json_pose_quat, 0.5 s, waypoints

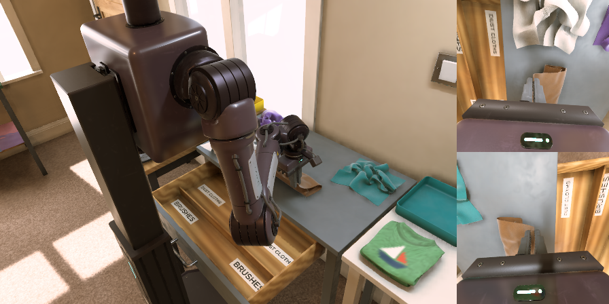R 366 -146 887, 7 1 -100, -100 0 -7, 8. L 378 101 882, 8 0 -100, 100 0 8, 2. Base. Camera -238 -684 1613, 45 67 -59, 78 -61 -10
{"right": {"position": [0.366, -0.146, 0.887], "rotation": [0.028, -0.708, 0.705, -0.023], "gripper": 0.008}, "left": {"position": [0.378, 0.101, 0.882], "rotation": [0.028, 0.706, 0.707, 0.030], "gripper": 0.002}, "base": [0.000, 0.000, 0.000]}

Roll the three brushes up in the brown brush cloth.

{"right": {"position": [0.358, -0.146, 0.843], "rotation": [-0.002, -0.708, 0.706, 0.001], "gripper": 0.007}, "left": {"position": [0.372, 0.101, 0.842], "rotation": [0.001, 0.707, 0.707, 0.004], "gripper": 0.004}}
